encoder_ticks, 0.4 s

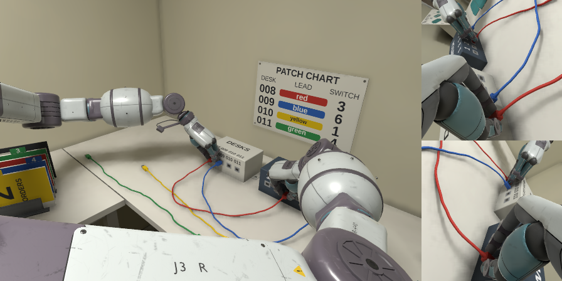R joints 84 19 -80 65 104 -48 -84, 833 88 59, 37 17 -91, -28 96 6, 3, tips 22 41 153, 26 73 155, 9 56 78. L joints 48 59 -36 89 90 -50 -73, 739 409 59, 41 8 -91, -30 95 -5, 3, tips 22 -42 153, 24 -74 155, 9 -56 79. Torso joints 529. Base. Camera 246 -437 611, 45 78 -44, 87 -50 1
3001,2269,1134,2784,3236,1499,1092,3,22,41,153,26,73,155,9,56,78,2590,2716,1635,3063,3075,1474,1218,3,22,-42,153,24,-74,155,9,-56,79,529,0,0,2048

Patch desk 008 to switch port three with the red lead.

3001,2268,1134,2782,3236,1499,1090,7,22,38,153,26,77,155,9,56,79,2591,2716,1635,3062,3075,1474,1217,7,22,-39,152,23,-77,154,9,-56,79,529,0,0,2048
